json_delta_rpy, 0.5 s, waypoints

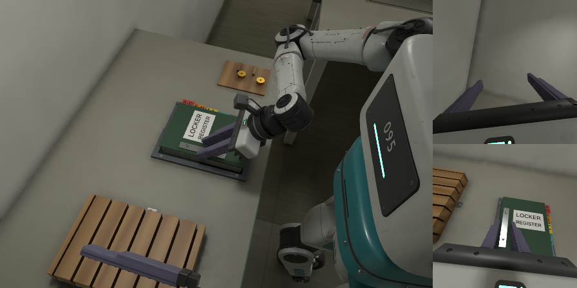R 429 -149 58, 66 -8 -75, -12 -99 -1, 31. L 523 277 297, 99 -16 -4, -12 -89 44, 128. Base. Camera 379 325 735, 3 -59 -81, -99 -14 6

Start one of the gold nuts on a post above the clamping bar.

{"right": {"position": {"x": -0.4, "y": -1.1, "z": 15.5}, "rotation": {"roll": -0.5, "pitch": 0.2, "yaw": 0.5}, "grip": 0.30}, "left": {"rotation": {"roll": 0.1, "pitch": -0.1, "yaw": 0.1}}}
